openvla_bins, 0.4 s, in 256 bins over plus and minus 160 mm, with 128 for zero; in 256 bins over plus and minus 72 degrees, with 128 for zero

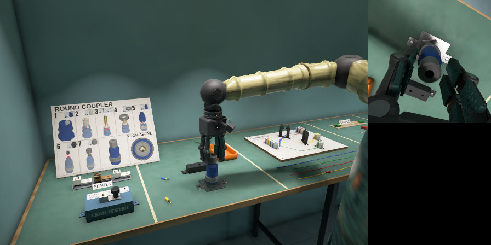R 101 120 857, 2 95 31, -88 17 -45, 48. Camera 496, -2 -95 -31

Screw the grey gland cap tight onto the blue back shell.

128 128 128 126 83 113 18
